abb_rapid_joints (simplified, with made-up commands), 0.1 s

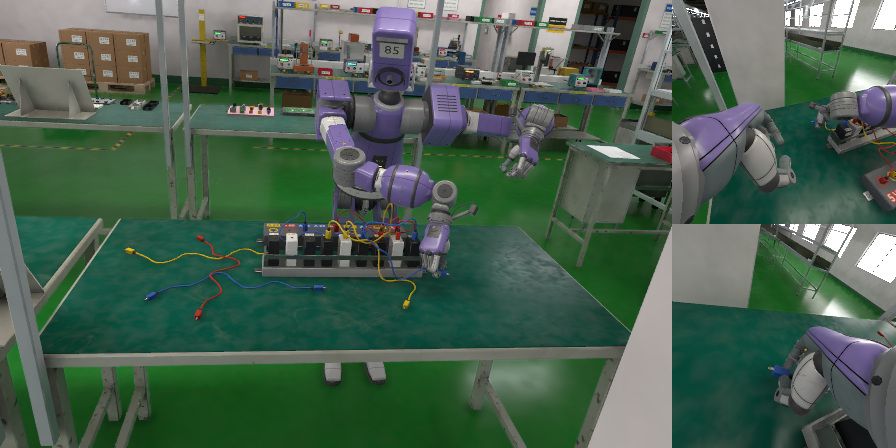R joints 99 0 -85 65 32 -86 110, 629 66 46, 13 16 -98, 79 -62 0, 1, tips 18 36 106, 19 59 108, 6 45 63, -10 43 56. L joints -19 80 65 122 105 -64 31, 412 299 263, -3 -53 -85, -100 5 1, 9, tips 17 -30 106, 18 -64 108, 7 -44 74, -10 -40 66. Torso joints 413. Base. Camera 1749 -390 692, -90 13 -40, 11 99 7
T_ROB_R: MoveAbsJ [99.2,-0.4,-84.9,64.8,32.3,-86.0,109.7], v10, fine, tool0;
T_ROB_R: g_MoveTo 0.9;
T_ROB_R: Set_thumb [17.5,36.0,105.6];
T_ROB_R: Set_index [18.5,59.2,107.5];
T_ROB_R: Set_middle [6.4,44.6,63.0];
T_ROB_R: Set_ring [-10.1,42.9,55.8];
T_ROB_L: MoveAbsJ [-19.0,79.5,65.2,122.3,105.2,-63.5,31.3], v10, fine, tool0;
T_ROB_L: g_MoveTo 9.3;
T_ROB_L: Set_thumb [17.2,-29.7,106.1];
T_ROB_L: Set_index [17.7,-64.2,107.6];
T_ROB_L: Set_middle [6.5,-43.9,73.9];
T_ROB_L: Set_ring [-10.0,-40.4,65.9];
Set_torso [412.8];
Set_base [0.0,0.0,0.0];

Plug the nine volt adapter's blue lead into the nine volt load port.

T_ROB_R: MoveAbsJ [103.0,2.5,-81.2,72.3,35.1,-91.3,107.2], v400, fine, tool0;
T_ROB_R: g_MoveTo 0.0;
T_ROB_R: Set_thumb [18.0,43.7,102.2];
T_ROB_R: Set_index [20.2,50.3,102.5];
T_ROB_R: Set_ring [-10.1,43.2,55.9];
T_ROB_L: g_MoveTo 9.4;
T_ROB_L: Set_thumb [17.2,-29.4,106.3];
T_ROB_L: Set_index [17.2,-64.7,108.5];
T_ROB_L: Set_middle [6.5,-43.9,74.0];
T_ROB_L: Set_ring [-10.0,-40.4,65.3];
